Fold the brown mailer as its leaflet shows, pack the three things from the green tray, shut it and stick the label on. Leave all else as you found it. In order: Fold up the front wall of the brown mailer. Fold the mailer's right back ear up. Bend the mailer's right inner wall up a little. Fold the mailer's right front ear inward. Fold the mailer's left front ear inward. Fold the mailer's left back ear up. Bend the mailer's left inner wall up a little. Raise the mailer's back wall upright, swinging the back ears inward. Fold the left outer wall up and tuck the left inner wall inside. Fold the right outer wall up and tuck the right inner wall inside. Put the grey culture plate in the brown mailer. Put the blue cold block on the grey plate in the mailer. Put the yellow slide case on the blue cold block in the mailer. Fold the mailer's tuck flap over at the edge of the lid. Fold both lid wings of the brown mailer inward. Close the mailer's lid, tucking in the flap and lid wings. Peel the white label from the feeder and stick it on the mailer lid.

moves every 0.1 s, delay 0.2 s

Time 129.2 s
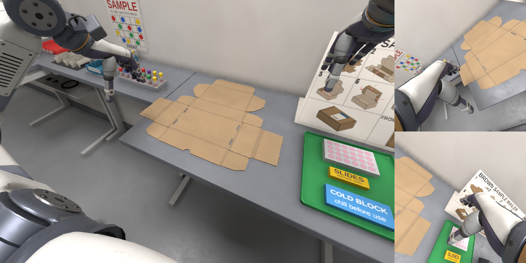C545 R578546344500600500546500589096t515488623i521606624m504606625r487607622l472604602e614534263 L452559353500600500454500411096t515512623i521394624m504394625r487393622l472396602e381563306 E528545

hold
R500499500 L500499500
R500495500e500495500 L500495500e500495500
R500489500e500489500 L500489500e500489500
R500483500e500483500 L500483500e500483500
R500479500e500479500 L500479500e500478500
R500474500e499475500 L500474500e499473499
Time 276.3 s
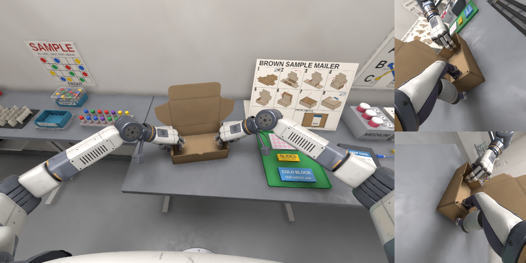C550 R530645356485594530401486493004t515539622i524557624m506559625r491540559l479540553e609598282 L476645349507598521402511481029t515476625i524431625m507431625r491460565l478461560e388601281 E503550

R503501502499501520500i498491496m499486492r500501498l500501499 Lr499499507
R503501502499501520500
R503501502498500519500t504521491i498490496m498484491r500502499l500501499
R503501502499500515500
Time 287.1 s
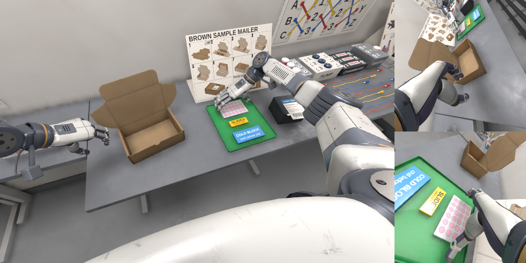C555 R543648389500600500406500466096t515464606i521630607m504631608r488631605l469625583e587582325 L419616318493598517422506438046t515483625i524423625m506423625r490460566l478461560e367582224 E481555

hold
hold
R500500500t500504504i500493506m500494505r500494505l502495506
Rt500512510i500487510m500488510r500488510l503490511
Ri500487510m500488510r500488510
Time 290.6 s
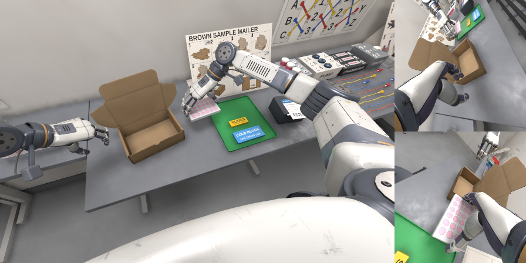C555 R499625365500600500410500456096t515474616i521614619m504613621r488612618l472606601e582579329 L419616318493598517422506438046t515483625i524423625m506423625r490460566l478461560e367582224 E481555

R449502479500497500500e466505508
R448502479500497501500e464505507
R448502479
R448502479500498500500
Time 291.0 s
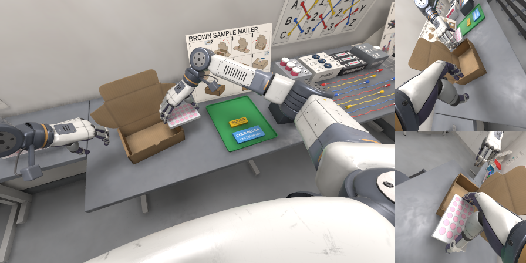C555 R479626357500600500412500452096t515474616i521614619m504613621r488612618l472606601e569581332 L419616318493598517422506438046t515483625i524423625m506423625r490460566l478461560e367582224 E481555

R448502479500497500500
R452502481
R468501487
hold
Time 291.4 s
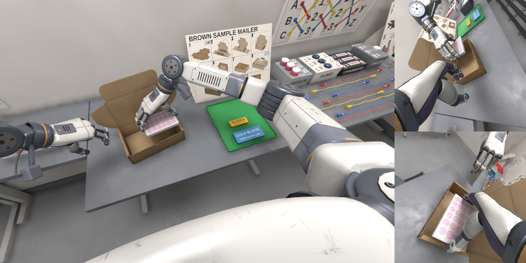C555 R459627348500600499414500449096t515474616i521614619m504613621r488612618l472606601e553583333 L419616318493598517422506438046t515483625i524423625m506423625r490460566l478461560e367582224 E481555

hold
hold
R501500500500499500500
R500502500
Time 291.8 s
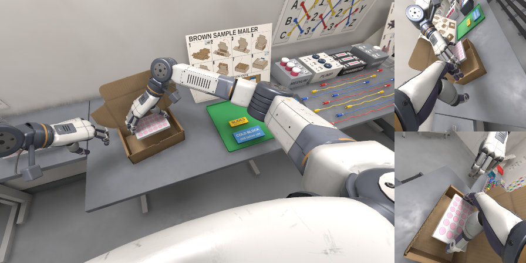C555 R455627347500600500414500450096t515474616i521614619m504613621r488612618l472606601e550583333 L419616318493598517422506438046t515483625i524423625m506423625r490460566l478461560e366582224 E481555

R500515500
R500529500e499509496
R501538500
R501537501
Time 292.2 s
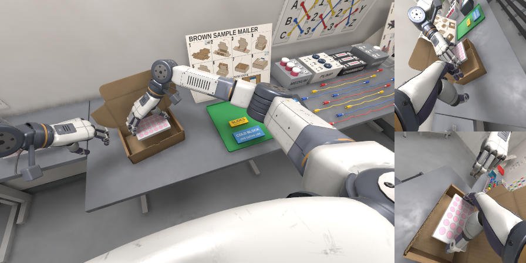C555 R455632347500600500414500449096t515474616i521614619m504613621r488612618l472606601e549585333 L419616318493598517422506438046t515483625i524423625m506423625r490460566l478461560e367582224 E481555

R500535499500501500500t498503501i499490504r501493503
R500530499
R500524500
R501518500i500490503r500491503
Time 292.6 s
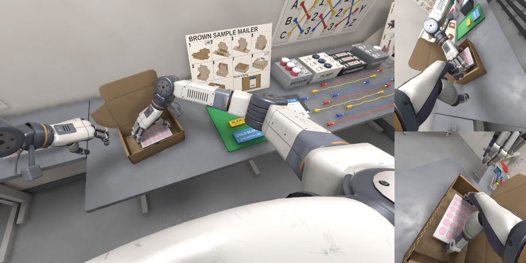C555 R455646347500600500414500449096t516474616i521614620m504613621r488612619l472606601e548590330 L419616318493598517422506438046t515483625i524423625m506423625r490460566l478461560e367582224 E481555

R500510500
R500504500
hold
hold
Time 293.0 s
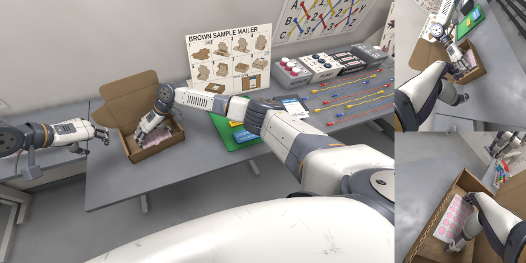C555 R455650347499600500414499449096t517474616i521614619m505613621r488612619l472606601e547592329 L419616318493598517422506438046t515483625i524423625m506423625r490460566l478461560e366582224 E481555

Rt497504502i500493503m500495502r501494502
Rt499501500i500498501m500498500r500498501
Rt498499499i500501499m500501499r500501499l500501499
Rt500497498i500503498m500503498r500503498l500503498
Rt500495496i500504497m500505497r500503498l500506496
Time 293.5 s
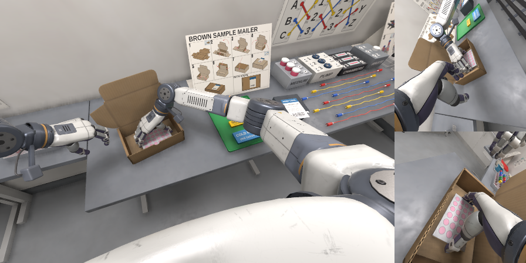C555 R455650347499600500414499449096t517474616i521615619m504614621r488613619l472606601e547592329 L419616318493598517422506438046t515483625i524423625m506423625r490460566l478461560e366582224 E481555

Rt497492492i500510492m500509493r500513490l499512490
Rt498494493m500509492r500510492l499510491
Rt499498498m500510492r500507494
R500497500t500502501m500505496r500504497l500504496
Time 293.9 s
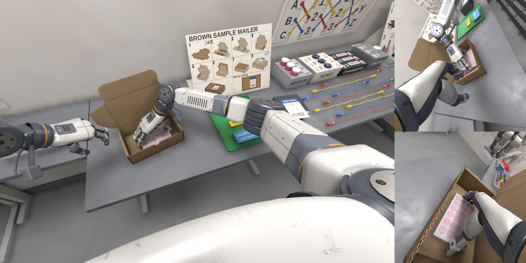C555 R456651347500600500414500450096t515467610i521622613m504620616r488621613l471615595e547593328 L419616318493598517422506438046t515483625i524423625m506423625r490460566l478461560e367582224 E481555

R500485500m500502499
R500471500t500501501m500500501l499504496
R500462501l499504496
R500461500e505482509
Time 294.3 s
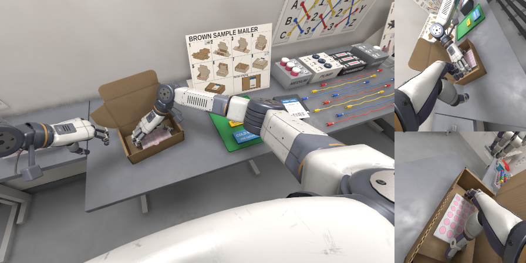C555 R456648347500600500414500450096t515467609i521626610m504627611r487627608l471619591e548591330 L419616318493598517422506438046t515483625i524423625m506423625r490460566l478461560e367582224 E481555

R500460500e504481509
R504463499e507483508
R523475497e526490504
R546487493
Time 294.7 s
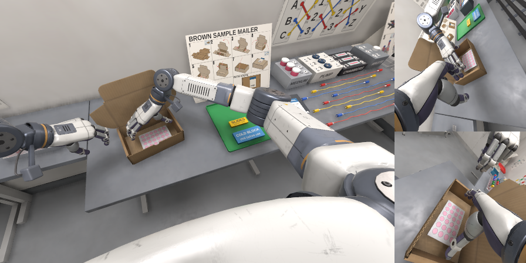C555 R455632347500600500414500449096t515467610i521626610m504627611r487627608l470622587e550584333 L419616318493598517422506438046t515483625i524423625m506423625r490460566l478461560e367582224 E481555

R560495490
R563497490
R561497490
R560497490
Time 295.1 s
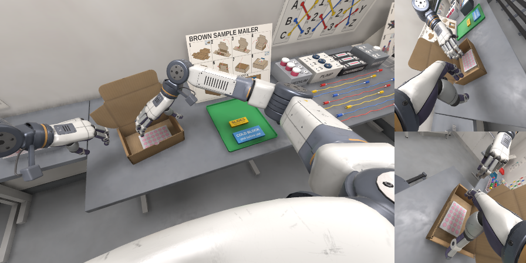C555 R473627344500600500414500450096t515467610i521626610m504627611r487627608l470622587e571583331 L419616318493598517422506438046t515483625i524423625m506423625r490460566l478461560e366582224 E481555

R561496490e558489479
R562496490e557485476
R562496490
R561496490
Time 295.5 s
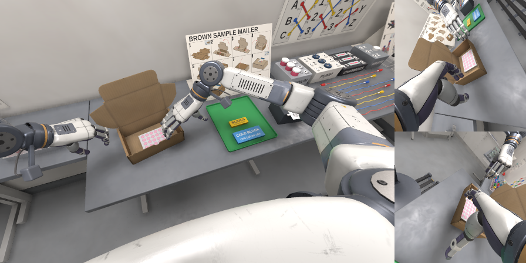C555 R497625340500600500414500450096t515467610i521626610m504627611r487627608l470622587e594579323 L419616318494598517422506438046t515483625i524423625m506423625r490460566l478461560e367582224 E481555

R560496490
R559498492t500499498i500501499m500501499r500501498l500501499
R556506505500503500500
R551515518500507500500t500498498i500502499m500502498r500502498l499502498
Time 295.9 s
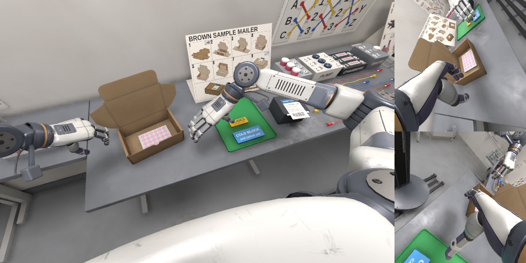C555 R521623336500600500414500450096t515467610i521626610m504627611r487627608l470622587e613572310 L419616318494598517422506438046t515483625i524423625m506423625r490460566l478461560e367582224 E481555

R548522527499509500500i500502499
R547523529499509499500t500498498i500503498m500502498r500503498l499502497
R547523529500509499500t500498498
R544520526500508500500
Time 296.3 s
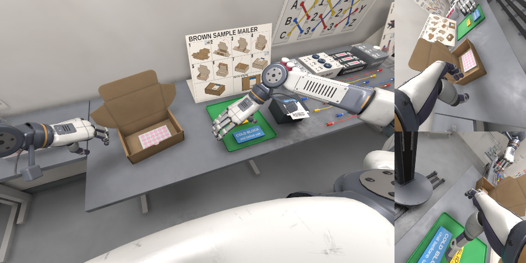C555 R542629343499600500410499457096t515465608i521628609m504629610r487629606l470624585e621568302 L419616318493598517422506438046t515483625i524423625m506423625r490460566l478461560e367582224 E481555

R529513516500505500500
R513506507
hold
hold
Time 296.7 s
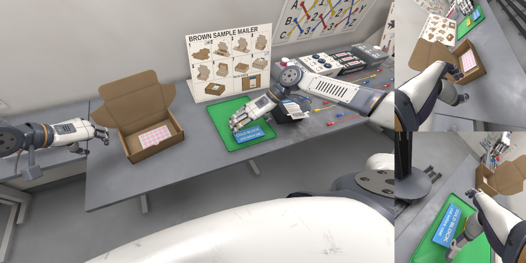C555 R556636352499600499406499466096t515464606i521630607m504630608r487631605l470623586e622568300 L419616318493598517422506438046t515483625i524423625m506423625r490460566l478461560e366582224 E481555

hold
hold
hold
R499499500
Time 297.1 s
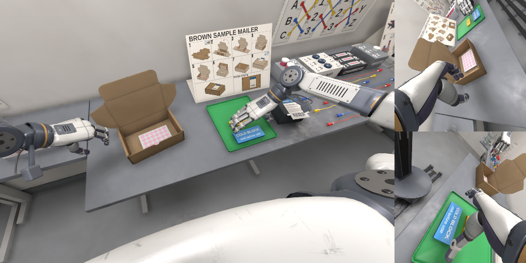C555 R556636352500600500406500466096t515464606i521630607m504630608r487631605l470623586e622568300 L419616318493598517422506438046t515483625i524423625m506423625r490460566l478461560e367582224 E481555

hold
hold
hold
R501512500e499501501
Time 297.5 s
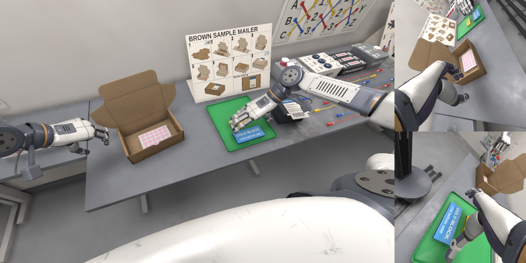C555 R556636352500600500406500466096t515464606i521630607m504630608r487631605l470623586e622567300 L419616318493598517422506438046t515483625i524423625m506423625r490460566l478461560e367582224 E481555

R501524500500501500500e497504503
R501530500
R501527500
R501524500
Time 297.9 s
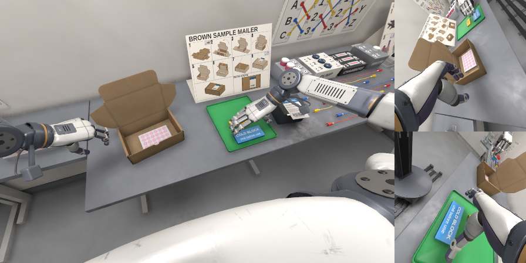C555 R556642352500600499406500466096t515464606i521630607m504630608r487631604l470623586e621569301 L419616318493598517422506438046t515483625i524423625m506423625r490460566l478461560e367582224 E481555

R501519500
R500511500
hold
R500501500
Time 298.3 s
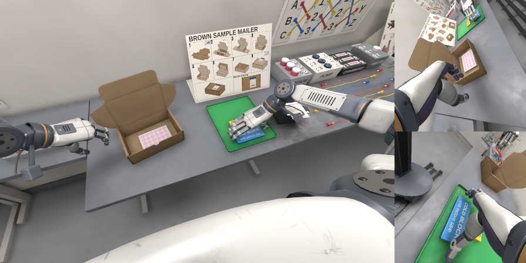C555 R557650352500600499406500467096t515464606i521630607m504630608r487631604l470623586e620572301 L419616318493598517422506438046t515483625i524423625m506423625r490460566l478461560e367582224 E481555

Rt500504504i500493506m500494505r500494505l502494507
Rt500512510i500487511m500488510r500488510l502488511
Ri500487510r500488510l502488511
Rt500510507i500486509m500488508r500488509l500488509
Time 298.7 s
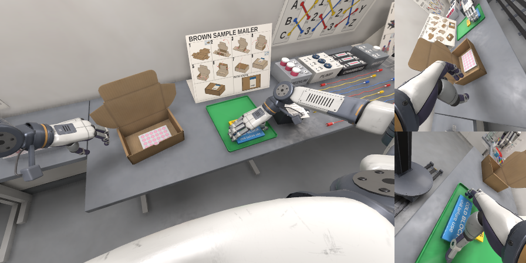C555 R557651352500600500406500467096t515467610i521625612m504625613r487626609l471617593e620573301 L419616318493598517422506438046t515483625i524423625m506423625r490460566l478461560e367582224 E481555

Rt500503503i500497502m500487508r500487508l500492506
Rt500495496i500499500m500487508r500498501
Rt500495495m500486506r500501498
Rt500502500i500494503m499497499r500497501l500504497
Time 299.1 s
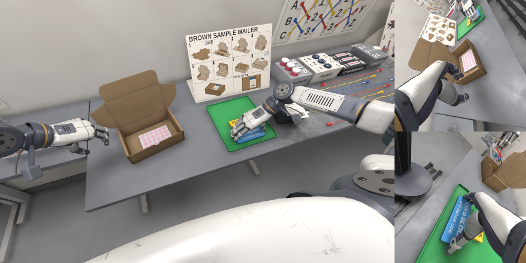C555 R556650352499600500406499466096t515471614i521617618m505616621r487615618l472603603e620572302 L419616318493598517422506438046t515483625i524423625m506423625r490460566l478461560e367582224 E481555

Rt500510506i499489505m499495499r500498501l500504498
Rt500515509i499487506m500494500r500498501
Rr500497501
Rt499509504i500488505m500493502
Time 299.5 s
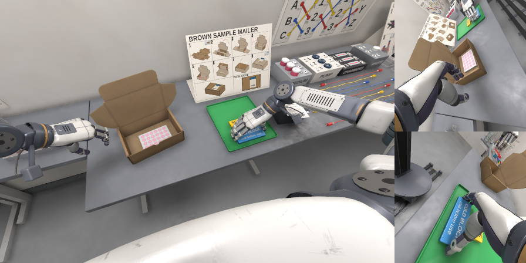C555 R556650352499600500406499466096t516474616i521616619m504615620r487615617l472606601e620572301 L419616318493598517422506438046t515483625i524423625m506423625r490460566l478461560e367582224 E481555

Ri500487505m500492502
Rt498507502i500486505
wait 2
R500490500t497505501m500491502r501495502
R499477499500498499500
R496467498
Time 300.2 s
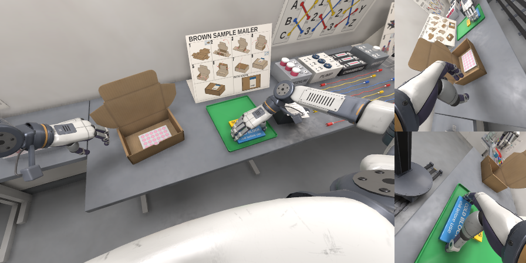C555 R557650352500600500406499466096t516476617i521617618m504616620r487616617l472606601e620572301 L419616318493598517422506438046t515483625i524423625m506423625r490460566l478461560e367582224 E481555

R490466494500497500500t495504500i500485505r500494502
R476468486
R462471479500497500500
R453475475500497500500t495503500m501490502
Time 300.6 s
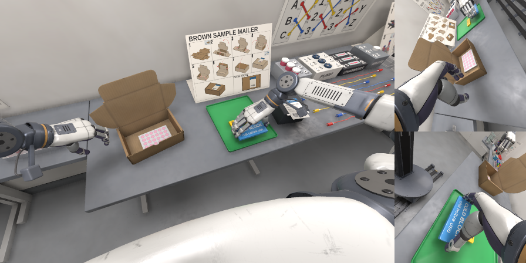C555 R554638350500600500407500463096t517476617i521616618m504616620r487615617l472606601e622568300 L419616318493598517422506438046t515483625i524423625m506423625r490460566l478461560e367582224 E481555

R451477476
R449481481500498501500e484508518
R447485487500497501500e478511524
R445490494
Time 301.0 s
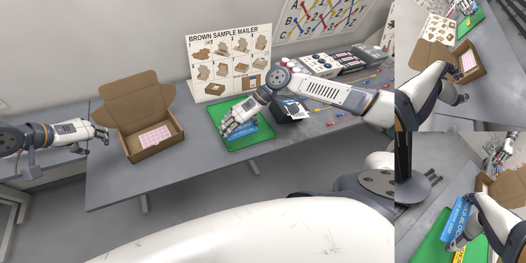C555 R536628341501600500408500461096t516475615i522616618m504615621r487615617l472606601e618570305 L419616318493598517422506438046t515483625i524423625m506423625r490460566l478461560e367582224 E481555

R444494499500497500500
R443498503
R443501506500498500500
R441502508500498501500
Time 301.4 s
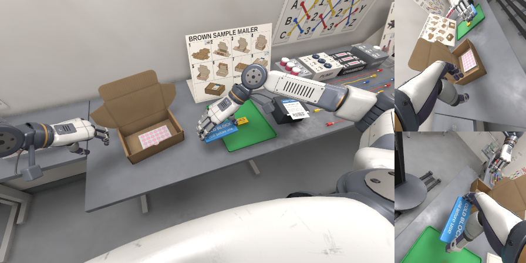C555 R514625339500600500410500457096t516475615i522616618m504615621r487615617l472606601e604576316 L419616318493598517422506438046t515483625i524423625m506423625r490460566l478461560e367582224 E481555

R440502509500497500500e446511528
R441501509500497500500e445507525
R440501509500497500500t497503502m501490503r501494502e443505521
R441501508501498501500e443505516
